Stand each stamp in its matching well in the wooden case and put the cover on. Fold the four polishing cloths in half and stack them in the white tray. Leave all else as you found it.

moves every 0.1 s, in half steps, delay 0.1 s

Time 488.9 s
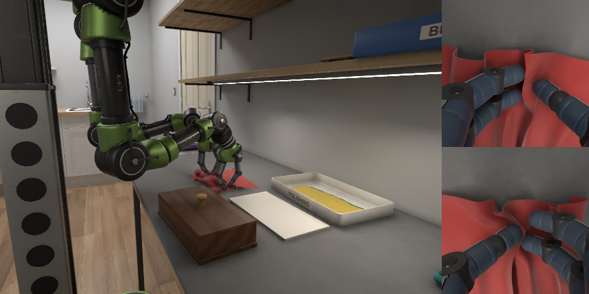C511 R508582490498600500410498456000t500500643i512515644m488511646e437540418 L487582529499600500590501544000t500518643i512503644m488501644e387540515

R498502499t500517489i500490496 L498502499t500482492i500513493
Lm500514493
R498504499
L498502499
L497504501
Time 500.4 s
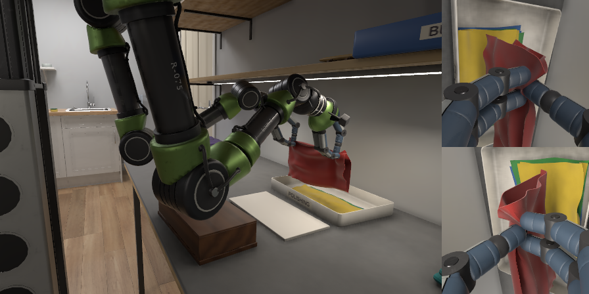C511 R581539437547586521422551465000t500501642i512513643m488511646e487537364 L559541476547586521578449536000t500515643i512504644m488504644e442538449

R541510515499500502500 L543506516500500500500
R541510515 L543508516
R543510516 L542508518499500502500
R540512517 L542512518
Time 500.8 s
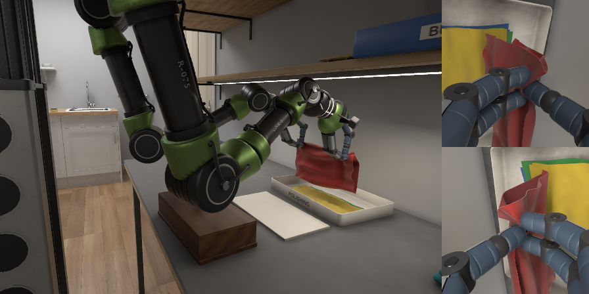C511 R587541439546586520421550464000t500501642i512513643m488511646e491536367 L565542479546586521578449536000t500515643i512504644m488504644e447537450

R540512517499500502500 L542512518499500502500
R540512517 L542512518
R541512515 L540512517499500502500
R542512518499500502500 L542512518
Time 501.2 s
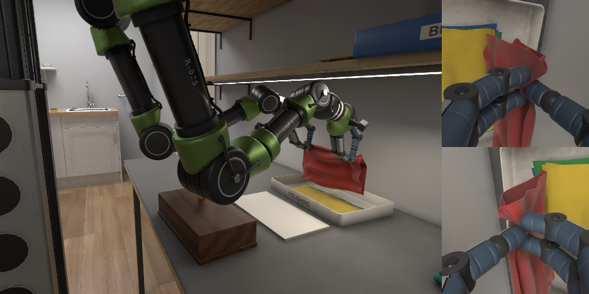C511 R595543443545587520421549464000t500501642i512513643m488511646e497533371 L574545482545587520579450536000t500515643i512504644m488504644e455534452

R540512517 L542512518499500502500
R542510518 L542510518
R540510517499500502500 L542510518
R540510517 L540510517499500502500
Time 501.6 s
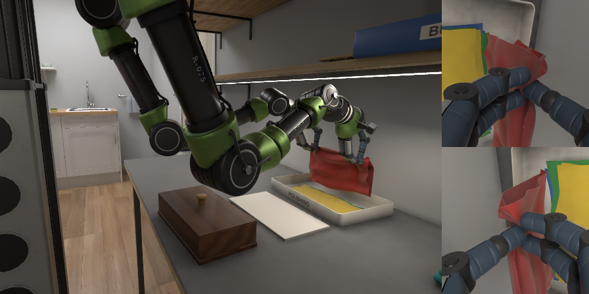C511 R603546446544587519420548464000t500501642i512513643m488511646e502530375 L581547485544588520580452536000t500515643i512504644m488504644e461531453

R540510517 L542510518
R539512516501500503500 L540510517
R529518513 L533516514499500502500
R517528507499500502500 L524524510
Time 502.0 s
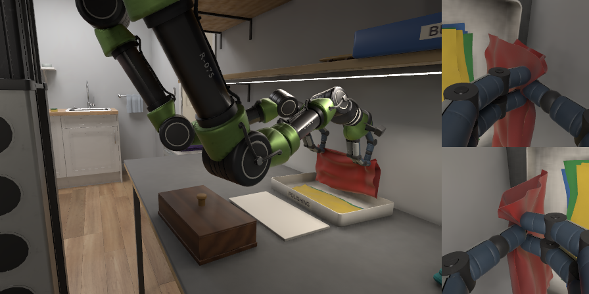C511 R609548449543588519420547464000t500501642i512513643m488511646e507527378 L588549488543588520580453536000t500515643i512504644m488504644e468528455

R501536498499500502500 L507534503499500502500
R488540493 L493538497499500502500
R476538490499500502500 L478538491
R471536487 L471536487499500502500
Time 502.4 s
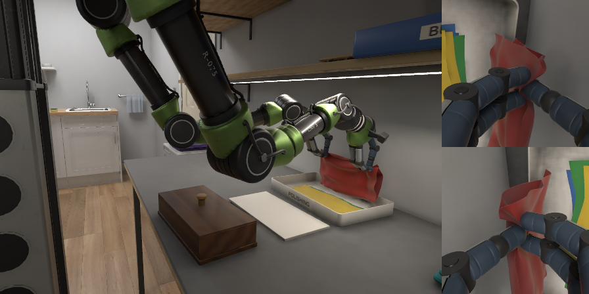C511 R610554449542589519419546464000t500501642i512513643m488511646e506528377 L590555489542589519581454536000t500515643i512504644m488504644e467528455

R467530486499500502500 L467534486499500502500
R465530485498500504500 L463532484498500504500
R463528484 L463530484
R463530484 L461528484
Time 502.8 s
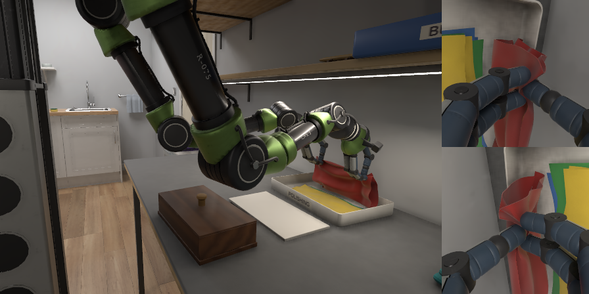C511 R605559447541590518418545463000t500501642i512513643m488511646e502531374 L584561487541590519582455537000t500515643i512504644m488504644e462531454

R461528484499500502500 L461528484499500502500
R461526484498500504500 L461528484498500504500
R461526484 L461526484
R462526482498500504500 L461526484498500504500
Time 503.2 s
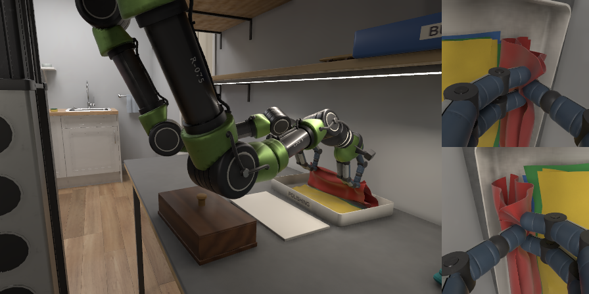C511 R599564444539590518418543463000t500501642i512513643m488511646e497533371 L578566484539590518582457537000t500515643i512504644m488504644e456533452

R462526482498500504500 L460526483498500504500
R461524484498500504500 L460524483498500504500
R461522484498500506500 L458524482498500506500
R460522483498500506500 L460520483498500506500
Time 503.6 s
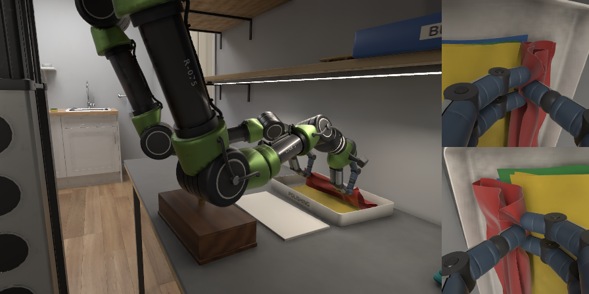C511 R593569442537591517417541463000t500501642i512513643m488511646e493535368 L572570481538591517583459537000t500515643i512504644m488504644e451536451

R463518484498500506500 L463520484498500506500
R467516486 L469514487498500504500
R476510490498500504500 L476512490498500504500
R483508493 L482508492
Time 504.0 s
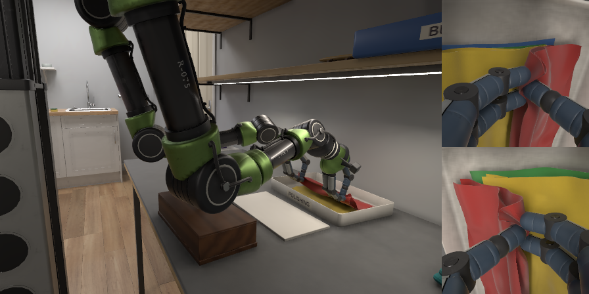C511 R587572439535592516416538462000t500501642i512513643m488511646e489537365 L566573479535592516584462538000t500515643i512504644m488504644e446537450

R491504496
hold
hold
hold
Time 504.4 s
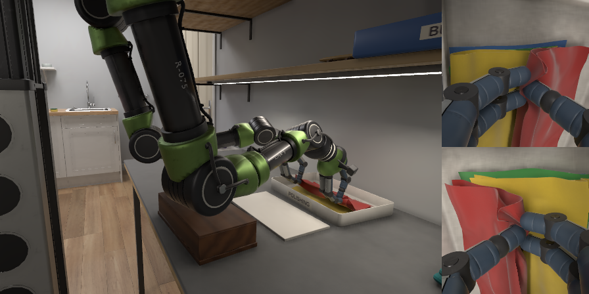C511 R586573439534593516415537462000t500501642i512513643m488511646e489537365 L565574478534593516585462538000t500515643i512504644m488504644e445537450

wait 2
R497496497499500497500 L496496498499500497500
R495494496500500496500 L494494498i500513493m500513493
R493492495t500508495i500495499m500489495 L493492497t500488495i500504496m500504496
R492490494t500490501i500503502m500501499 L493492497501500498500t500499500i500488500m500487501
R493490495t500483502i500509503m500510500 L493490495t500507502i500477502m500478502
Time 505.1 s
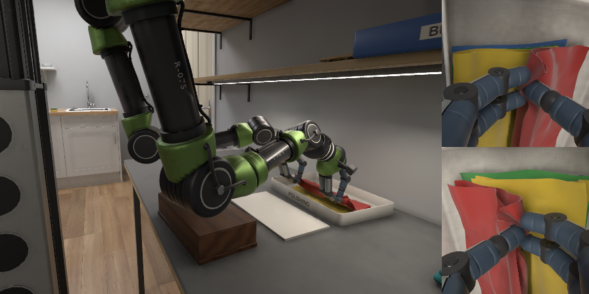C511 R585572438536592515416539462000t500499642i512513644m488510646e488537364 L564573478535592515584462538000t500514642i512502644m488501644e444537450

R493490497t500476503i500510503m500512501 L493490495t500510503i500479502m500478502
R491490496499500502500m500511501 L491488496499500502500i500481502m500482502
R489488495498500504500t500490501 L489486495498500504500t500504502i500490501m500491501
R485486494t500498500i500501500m500502500 L485484494t500501501i500495501
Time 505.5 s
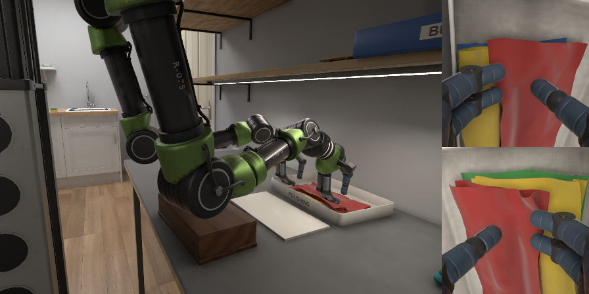C511 R584570437535592515416538462028t500477645i512522647m488522647e487537363 L563572477535593515584462538027t500523645i512479646m488479646e444538449

R482484492498500506500 L482482492498500506500
R480482491497500507500 L480482491497500507500
R478478491496500509500 L478478491495500511500
R479476493495500513500 L478476491495500513500
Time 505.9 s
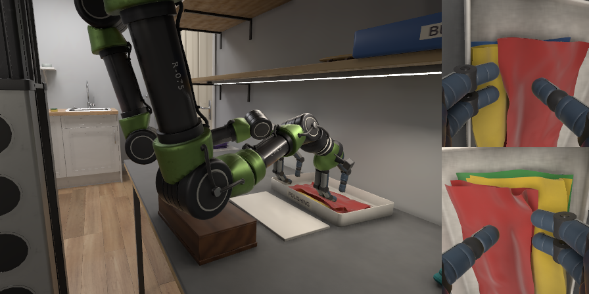C511 R581568436532594514414534461028t500477645i512522647m488522647e487538363 L560569476531594514586466539028t500523646i512477647m488478646e443538449

R482472492494500515500t500495500i500505500m500505500 L480472491494500515500t500504500i500497500m500496500
R485472494492500518500t500487500i500513500m500513500 L483470493493500517500t500512500i500488500m500487500
R487472495491500520500t500485500i500515500m500515500 L487468495491500520500t500515500i500485500m500485500
R493476497491500522500 L493472497489500521500
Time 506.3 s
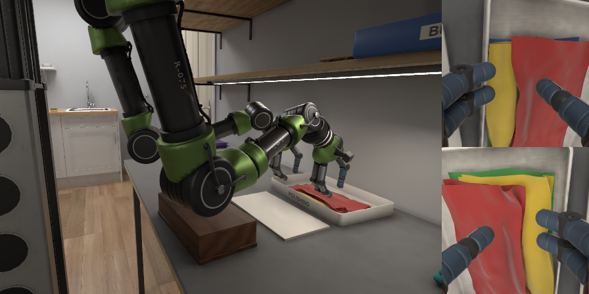C511 R578564435523597510412525460048t500467645i512532647m488532647e489537365 L557565475523597510588475540046t500533646i512469647m488469647e446537450

R496478498491500522500 L496476498488500523500
R500486500491500522500 L502482501491500522500m500497500
R504488502491500520500 L504486502492500518500
R506492502491500516500 L504490502493500517500
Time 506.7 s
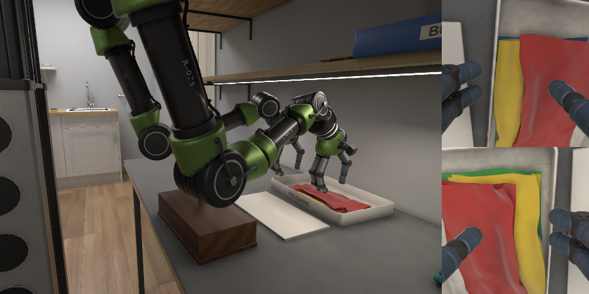C511 R578561435511599505409512459059t500462645i512537647m488537647e495534370 L557562475511599504591488541059t500539646i512463647m488463647e453535451

R504496502495500513500 L504494502495500513500
hold
R500498500498500504500 L500498500
hold
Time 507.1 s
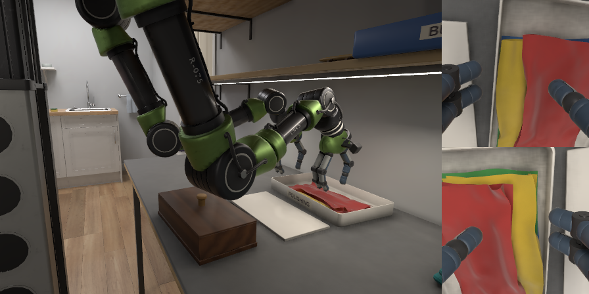C511 R578561435505600502409506459059t500462645i512537647m488537646e498533372 L557561475505600502591495541059t500539646i512463647m488463647e457533452

hold
hold
R491496496501500498500 L493494497501500498500
R484492491502500494500 L483490493502500496500
R470484483504500491500 L468482489504500491500
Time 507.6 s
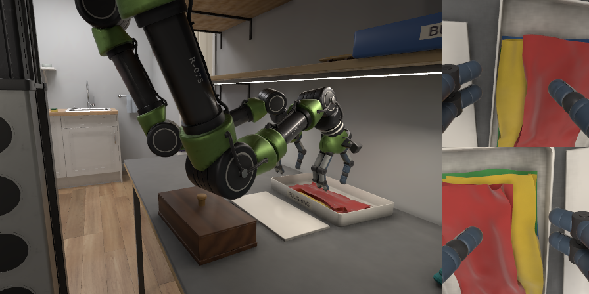C511 R578561435505600502409506459059t500462645i512537647m488537646e497533371 L557561475505600502591494541059t500539646i512463647m488463647e456533452

R460476476505498487500 L457478484505500487500
R449470472509498484500 L448470480507500483500
R443466469509498484500 L441466479508500482500
R444464468510500482500 L441462479510498482500
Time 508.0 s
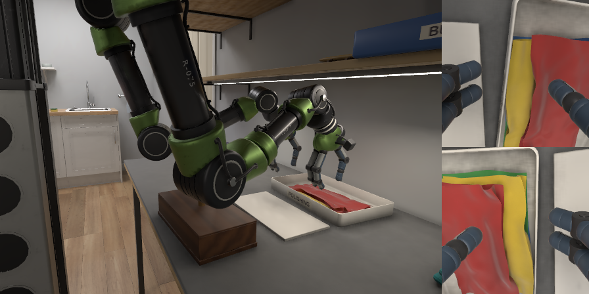C511 R573558432511599505410512459059t500462645i512537647m488537646e492536367 L552558473511599505590488541059t500539646i512463647m488463647e450536451

R446460468507500483500 L441458479509498484500
R448458469507500483500 L444456483509498484500
R450454470507498483500 L446454484507498483500
R452452471507498483500 L446452484507498483500
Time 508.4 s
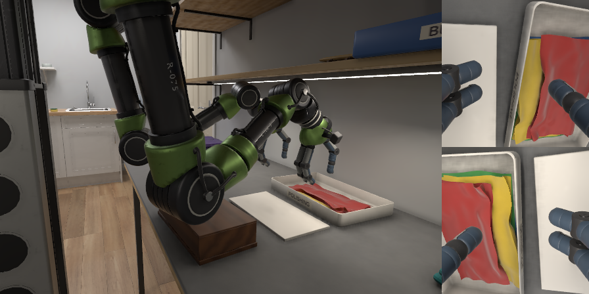C511 R564551427522597510412524459059t500462645i512537647m488537646e480539358 L541550470522597510588475541059t500539646i512463647m488463647e435539448

R452450471507498483500 L446450484507498483500
R453450472507498483500 L448450484509500484500
R453452472508498486500 L450452485508500486500
R458456476508498486500 L455456488505500487500
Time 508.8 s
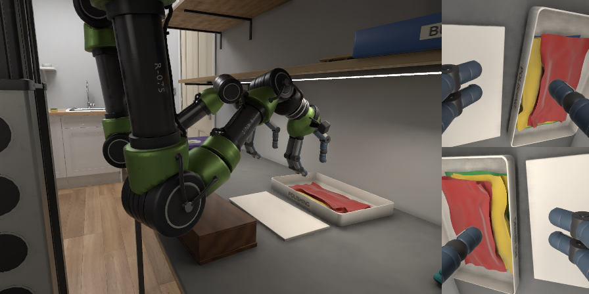C511 R556542422531594515415535460059t500462645i512537647m488537646e473540351 L533542467531594515585465540059t500539646i512463647m488463647e426540446

R464462478505500489500 L461462490505498489500
R472472484504500491500 L469472491504498491500
R481480488 L479480493
R488490493502500496500 L486488496502500496500
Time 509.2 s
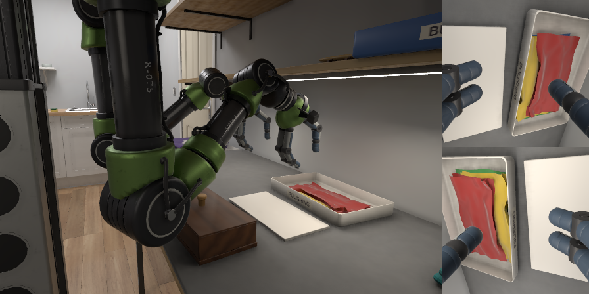C511 R551537419537591518418541460059t500462645i512537647m488537646e470540347 L528537466537591517582460540059t500539646i512463647m488463647e421540446

R495494496
hold
hold
hold
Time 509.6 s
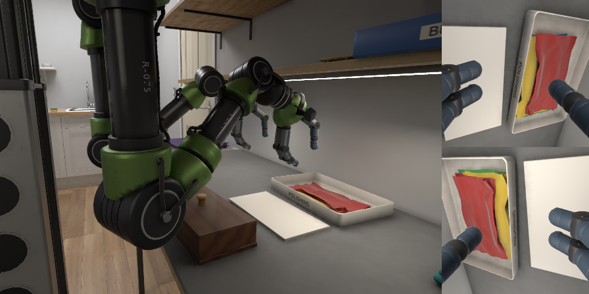C511 R550536418538591518418542461059t500462645i512537647m488537646e469540346 L526535465538591518582458539059t500539646i512463647m488463647e419540446

hold
hold
hold
hold
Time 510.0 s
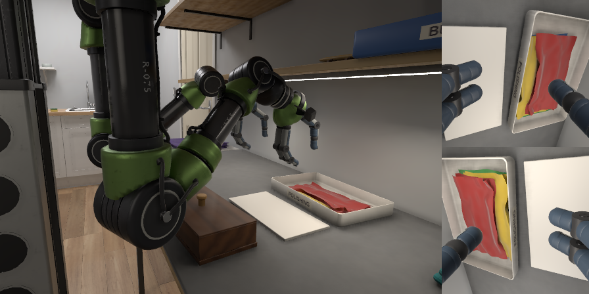C511 R550536418538591518418542461059t500462645i512537647m488537646e469540346 L526535465538591518582458539059t500539646i512463647m488463647e419540446

hold
hold
hold
hold
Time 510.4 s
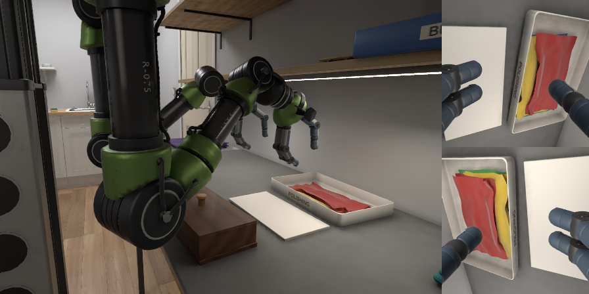C511 R550536418538591518418542461059t500462645i512537647m488537646e469540346 L526535465538591518582458539059t500539646i512463647m488463647e419540446

done
